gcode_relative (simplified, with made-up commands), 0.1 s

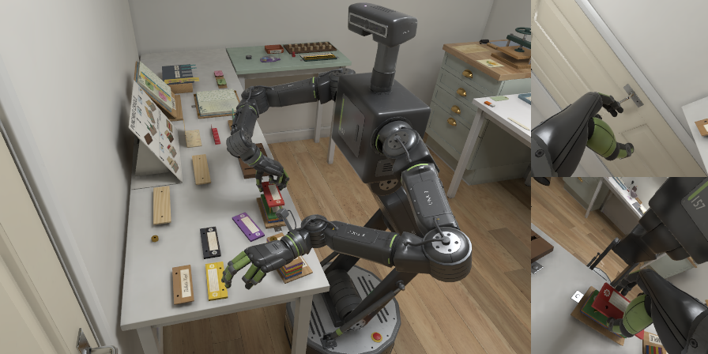R 338 -52 95, 0 6 -100, -100 -3 0, 51, tips 15 14 124, 23 79 125, 6 79 125, -10 41 59, -21 41 53. L 524 389 179, 64 21 -74, -70 -24 -68, 60, tips 14 -9 125, 24 -84 125, 6 -84 125, -10 -40 66, -21 -39 60. Base. Camera 602 979 927, -19 -78 -60, -97 23 1

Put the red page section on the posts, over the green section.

T1 G91 G1 X-0.2 Y0.8 Z-2.0 A0.0 B0.0 C0.0 S35.8
T2 G91 G1 X0.0 Y0.0 Z0.0 A0.0 B0.0 C0.0 S60.3
